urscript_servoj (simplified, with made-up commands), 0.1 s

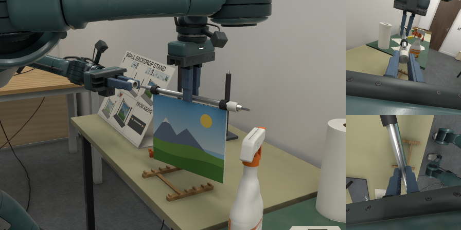R joints 93 28 -94 101 -88 87 -37, 439 -76 230, 0 0 -100, -94 -35 0, 12. L joints 8 62 -41 120 -18 25 -114, 374 103 220, 35 -94 -1, -94 -35 0, 18. Torso joints 349. Base. Camera -23 -804 465, 47 82 -31, 87 -49 2
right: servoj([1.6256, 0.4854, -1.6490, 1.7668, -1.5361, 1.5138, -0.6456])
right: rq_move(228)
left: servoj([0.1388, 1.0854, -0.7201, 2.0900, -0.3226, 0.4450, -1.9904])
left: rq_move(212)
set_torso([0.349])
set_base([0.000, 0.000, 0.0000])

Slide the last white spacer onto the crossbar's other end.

right: servoj([1.6268, 0.4855, -1.6480, 1.7676, -1.5350, 1.5150, -0.6449])
right: rq_move(255)
left: servoj([0.2009, 1.0801, -0.7738, 2.0906, -0.3588, 0.4199, -1.9455])
left: rq_move(255)
set_base([0.000, 0.000, -0.0001])
